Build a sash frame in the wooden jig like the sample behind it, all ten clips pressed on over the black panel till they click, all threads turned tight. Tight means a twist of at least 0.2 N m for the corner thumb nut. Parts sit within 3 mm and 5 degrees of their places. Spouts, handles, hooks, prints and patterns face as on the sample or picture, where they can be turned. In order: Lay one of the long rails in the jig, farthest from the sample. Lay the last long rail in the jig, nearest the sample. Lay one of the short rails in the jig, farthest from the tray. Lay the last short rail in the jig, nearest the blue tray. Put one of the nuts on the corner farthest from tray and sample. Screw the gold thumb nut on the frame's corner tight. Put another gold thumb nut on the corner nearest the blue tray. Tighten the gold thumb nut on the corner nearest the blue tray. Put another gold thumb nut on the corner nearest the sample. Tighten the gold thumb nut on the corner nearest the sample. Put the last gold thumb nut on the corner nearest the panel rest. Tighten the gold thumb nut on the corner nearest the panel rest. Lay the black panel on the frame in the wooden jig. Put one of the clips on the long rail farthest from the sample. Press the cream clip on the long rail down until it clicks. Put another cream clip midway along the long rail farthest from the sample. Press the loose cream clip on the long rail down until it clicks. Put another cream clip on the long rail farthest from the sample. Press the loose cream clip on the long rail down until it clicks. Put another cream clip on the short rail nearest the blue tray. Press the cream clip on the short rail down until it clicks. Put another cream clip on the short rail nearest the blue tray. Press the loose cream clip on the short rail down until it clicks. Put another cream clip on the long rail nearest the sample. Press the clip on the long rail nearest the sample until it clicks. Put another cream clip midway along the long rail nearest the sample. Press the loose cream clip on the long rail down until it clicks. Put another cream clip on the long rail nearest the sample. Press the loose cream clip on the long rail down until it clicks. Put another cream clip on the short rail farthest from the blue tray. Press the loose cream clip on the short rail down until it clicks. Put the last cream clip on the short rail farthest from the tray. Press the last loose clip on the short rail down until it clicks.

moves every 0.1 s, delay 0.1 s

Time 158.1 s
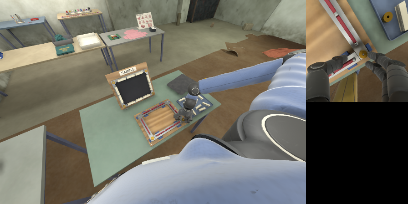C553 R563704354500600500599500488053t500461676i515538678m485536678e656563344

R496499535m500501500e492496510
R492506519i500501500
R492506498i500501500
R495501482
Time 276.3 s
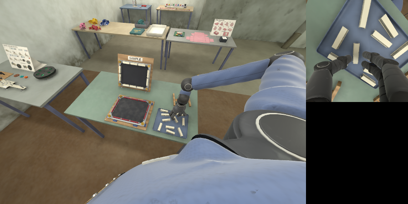C553 R551705361497600499406497466028t500474677i515524678m485524678e649569352

R501516497
R501513498
R500508498t500505500i500496500m500496500
R499503499t500506500i500495500m500495500
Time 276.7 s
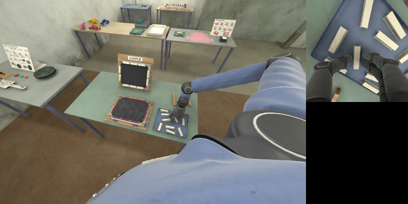C553 R551711360496600498406496467026t500475677i515524678m485524678e648572351

R499501499t500506500i500495500m500495500
Rt500506500i500495500m500495500
Rt500506500i500495500m500495500
R500500499t500501500i500495500m500499500
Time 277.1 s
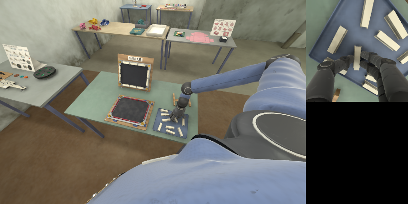C553 R551712360496600499406496466014t500482677i515518679m485518678e648572352

Rt500506497i500496498m500496498
Rt500511495i500492496m500491496
Rt500516493i500488495m500488495
R499498498
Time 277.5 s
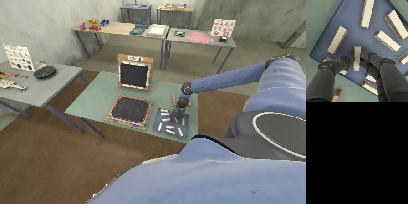C553 R551712360496600499406496466012t500483676i515517678m485517678e648572351

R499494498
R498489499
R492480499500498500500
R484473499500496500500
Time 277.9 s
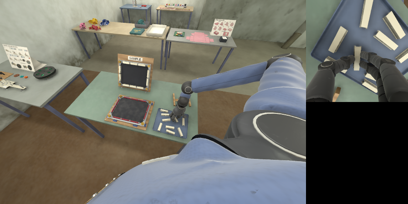C553 R550708360496600499406496466012t500483676i515517678m485517678e649571351

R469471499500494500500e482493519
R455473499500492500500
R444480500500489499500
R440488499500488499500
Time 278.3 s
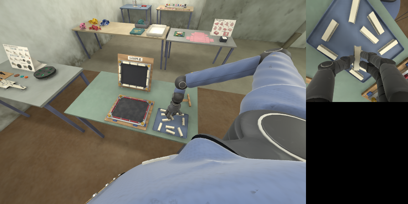C553 R533697361496600499411496455012t500483676i515517678m485517678e636570364

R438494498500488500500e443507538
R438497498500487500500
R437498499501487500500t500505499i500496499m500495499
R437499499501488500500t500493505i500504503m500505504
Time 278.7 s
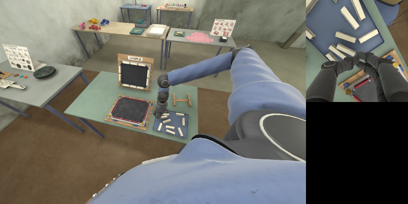C553 R507696361497600498421497439000t500495672i515508675m485508674e609573380

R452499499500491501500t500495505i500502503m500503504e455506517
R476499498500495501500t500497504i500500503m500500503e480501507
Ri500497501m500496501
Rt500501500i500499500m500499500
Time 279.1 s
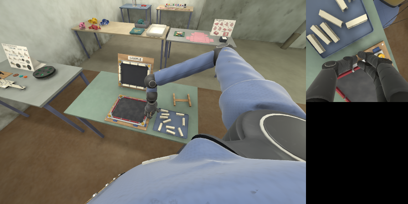C553 R495696361497600498427496432000t500491677i515509678m485510679e598575385

R500499498500500500500t500505498i500496498m500496498
R504499496500501500500t500501499i500500499m500500499
R512499492500503500500t500491500i500508500m500508500
R528499485500507500500t500483501i500515501m500515501
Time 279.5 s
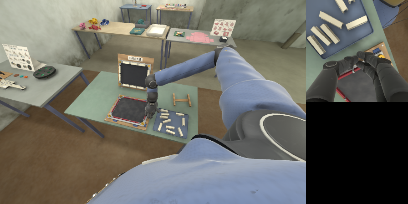C553 R497696360497600498425496433000t500491676i515510677m485510677e600575384

R542500478500510500500t500484501i500515501m500514501
R551500474500512500500m500509500
R555499472500513500500i500504500e555497470
R556499471500513499500e558493468
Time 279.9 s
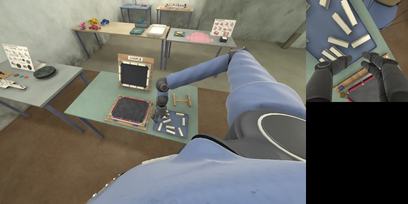C553 R517696350496600499415496447026t500475677i515524678m485524678e620575374

R555500471500513499500e558494463
R554501472499513499500e560493458
R554503473499513500500e560491451
R552507473500513500500e557491449
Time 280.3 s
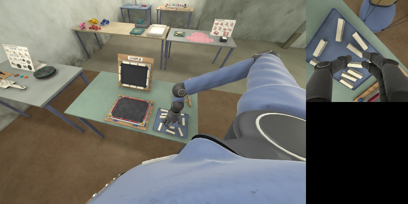C553 R541697338496600499407496464027t500475677i515524678m485524678e643572357

R548511475500511500500
R537511481500509499500
R524508488500506499500
R511504494
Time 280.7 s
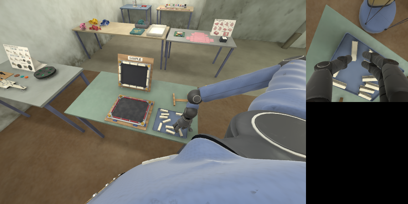C553 R556702330497600500403497477027t500475677i515524678m485524678e657569342

hold
hold
R498505498
R498511498
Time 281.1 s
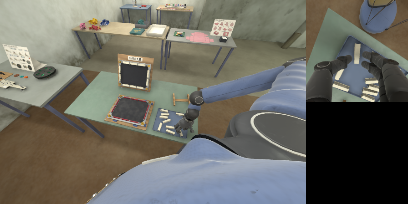C553 R557703330497600499403497478027t500475677i515524678m485524678e658570341

R499516498
R499517499
R498514498
R499509499t500505500i500496500m500496500
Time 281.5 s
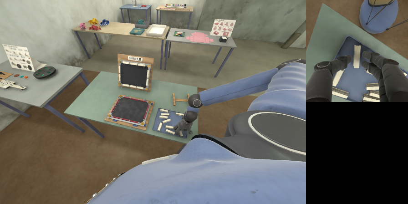C553 R557711330497600499403497478027t500475677i515524678m485524678e656573343

R499504499t500506500i500495500
R500501498t500506500i500495500m500495500
R499501498t500506500i500495500m500495500
Rt500505500i500495500m500495500
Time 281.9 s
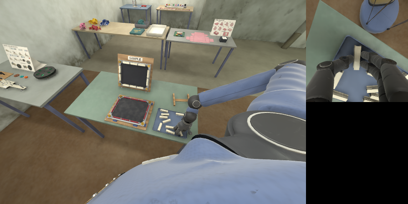C553 R557712330497600500403497478016t500481677i515519678m485519678e656574343

Rt500501500i500498500m500499500
Rt500504498i500497499m500498499
Rt500509496i500494497m500494497
Rt500513495i500491496m500492497
R499500498t500512496
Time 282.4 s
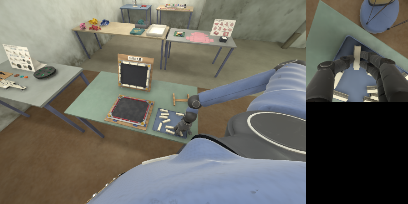C553 R557712330497600499403497478013t500482676i515517678m485518678e656574343

R499495498t500511496
R498489498m500492497
R491479500500499501500
R481471503500496501500e491491510
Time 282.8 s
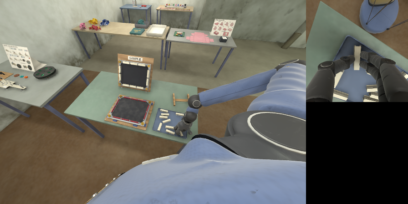C553 R557709329497600499403497477012t500483676i515517678m485518678e656573343

R465469507500493500500
R451473510500490499500
R442482512500488499500
R439490512500487500500
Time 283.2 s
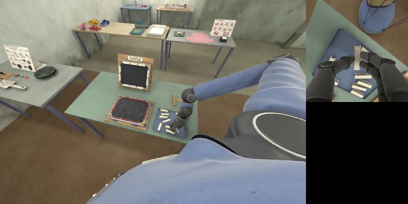C553 R541698334496600499406496466012t500483676i515517678m485518678e639574361

R438495511500487500500
R438497511500487500500
R437498512500486500500
R436499513501486500500
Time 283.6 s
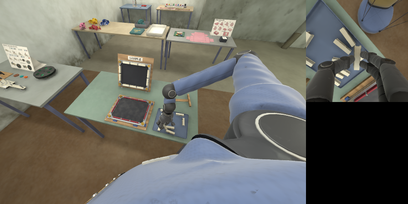C553 R515696339496600498414496449012t500483676i515517678m485518678e611579378

R435499513501486500500
R434498513501486500500e438503522
R434498513501486501500e439501517
R435498513501486501500e442501513
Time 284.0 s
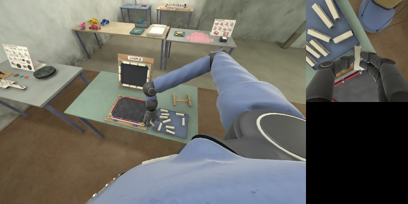C553 R488696346497600498427497432012t500483676i515517678m485518678e582581388

R436498513500486501500e443499510
R436498513500486501500
R436498513501486501500
R434499512501486501500e439493503
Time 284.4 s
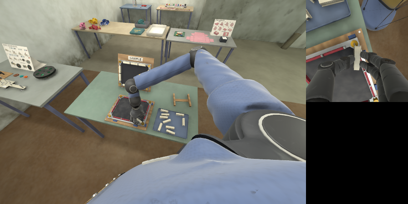C553 R461696352497600497443496418012t500483676i515517678m485518678e556581392

R434499512501486501500e434472504
R435499513501486501500e436470501
R439501513501486501500
R443505512500487501500
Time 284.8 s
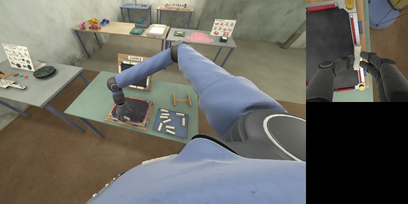C553 R434697359497600497461496408012t500483676i515517678m485518678e529572393

R456506509501490501500
R471504506501494501500
R486502502501497501500
hold
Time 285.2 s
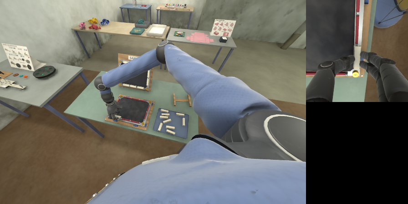C553 R417699363498600496474496404012t500483676i515517678m485518678e517573390

R500499499
hold
hold
R500502499
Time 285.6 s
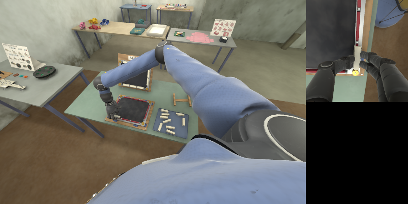C553 R417699363497600497474496404012t500483676i515517678m485518678e517573390

R500506499
R501510500500500501500
R501513499
R501512499
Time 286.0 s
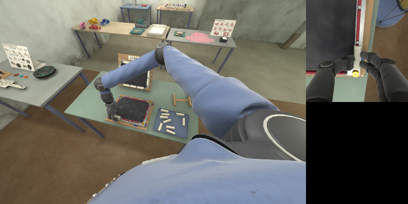C553 R417703363496600497474496404012t500483676i515517678m485518678e518576390

R500509498t500509497i500493498m500493498
Rt500504499i500497499m500497499e497500499
Rt500499500i500501500m500501500
R499500499t500498500i500502500m500502500
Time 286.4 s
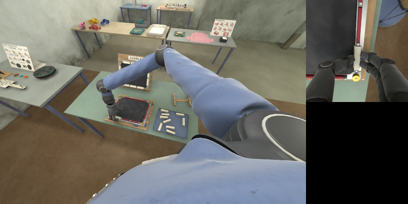C553 R417706363496600497474496404013t500482676i515518678m485518678e517577390

R499499499t500497500i500503500m500503500
R499494498t500497500
R499487497t500497500i500502500m500502500
R498486490502500498500t500497500m500501500
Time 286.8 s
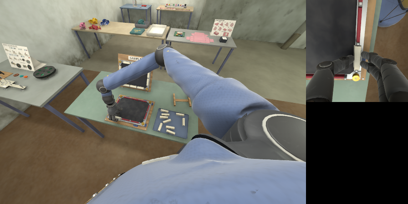C553 R417704363496600497474496404019t500479676i515521678m485521678e517575390

R496490482503499497500
R496501483502499497500
R497509489
R499514495
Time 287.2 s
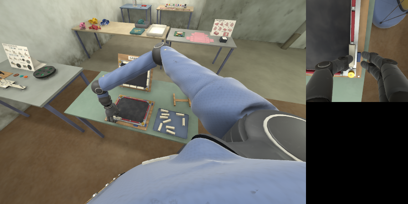C553 R416702358499600500475500403022t500477676i515521678m485522678e512575389

R500518496t500500501
R500518496499500500500
hold
Rt500499503
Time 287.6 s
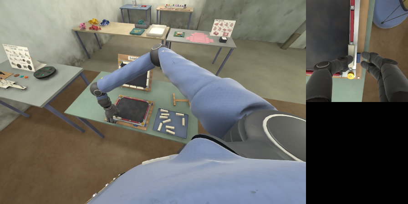C553 R415703359500600503474503403021t500478674i515521678m485522678e508575389

Rt500499504
hold
R499512495t500498504
R499507495t500498504
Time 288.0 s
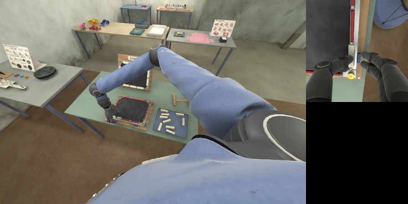C553 R415703359501600504474504403021t500478675i515521678m485522678e508575389

R502497495496499501500t500498504
R506486496496497501500t500496503i500503500m500503500
R521481495497491501500t500496501e526486510
R538482492498484501500t500498498e535483512
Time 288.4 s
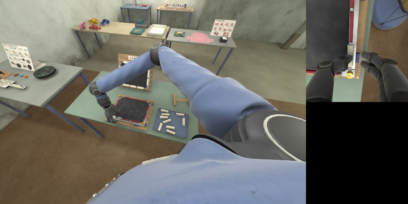C553 R418699357500600501478501403026t500474679i515523678m485523678e514571389

R554491490498478500500t500500497e544488512
R563497489499474500500t500501498e550490511
R565500489499473500500e552491509
R565501489499472499500e553493507
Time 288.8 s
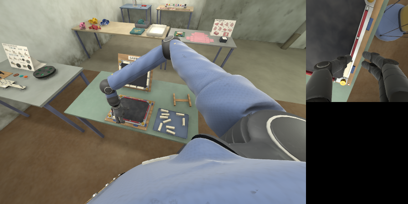C553 R441696353499600500511500401028t500474677i515524678m485525678e534566394

R566500489499472499500e555491505
R567500488499472499500
R566499488499472499500
R567500488499472498500
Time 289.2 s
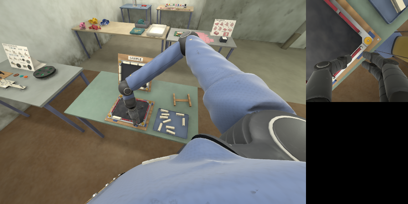C553 R469696348500600499550499413028t500474677i515524678m485525678e557562395

R566501489500473499500e557494494
R566503489500473499500e558495491
R562507489500474498500e558501490
R557513490500475498500e555506488
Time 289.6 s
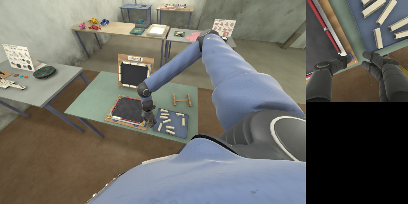C553 R497698344501600499580498440028t500474677i515524678m485525678e581561392

R544513492500481499500e549511486
R530510494500487499500e541519485
R515505496e528515490
R504502498500498499500e513507496
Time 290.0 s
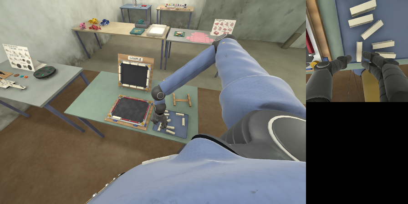C553 R514703341502600499593497462028t500474677i515524678m485525678e597567386

hold
hold
R500504501
R501510502
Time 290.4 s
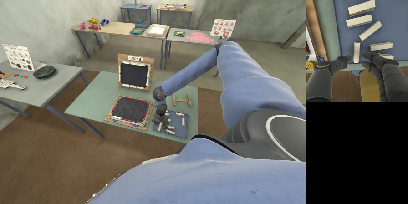C553 R514703341503600499593497463028t500474677i515524678m485525678e597567386

R501515502
R500517501
R500514500
R499509499t500505500i500496500m500496500
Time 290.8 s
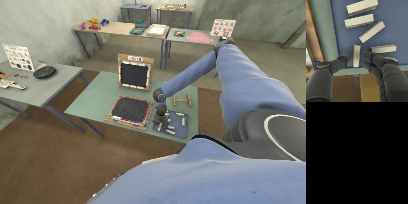C553 R514710342503600498593496463028t500474677i515524678m485525678e597572386

R499504498i500495500
R500501498t500505500i500495500m500495500
R500500499t500505500i500495500m500495500
Rt500505500i500495500m500495500
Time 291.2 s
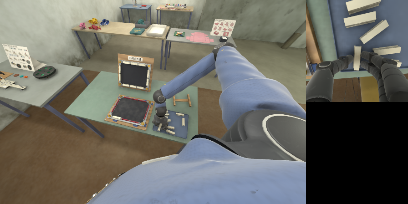C553 R515712342503600499593497463018t500479677i515520678m485520678e597573385

Rt500505500i500495500m500495500
Rt500502499i500499499m500499499
Rt500507497i500496498m500496498
Rt500511495i500493497m500493497
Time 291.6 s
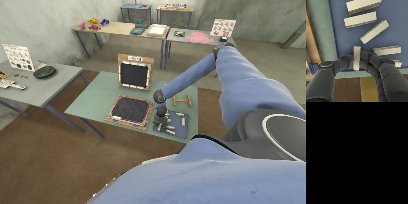C553 R514712342503600499593497463014t500481677i515517678m485518678e597573385

Rt500512495i500491497m500492497
R500495498
R499490498m500491497
R493481500500503500500
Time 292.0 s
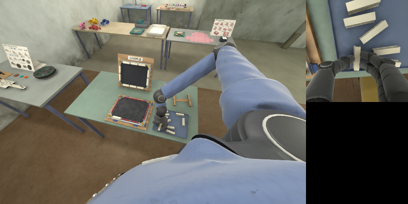C553 R514710342503600499593497463012t500483676i515517678m485517678e597572385

R485474501500507499500e490483507
R471471504500515499500e477482511
R458473506500522500500e467485512
R450481508500526500500e461491512
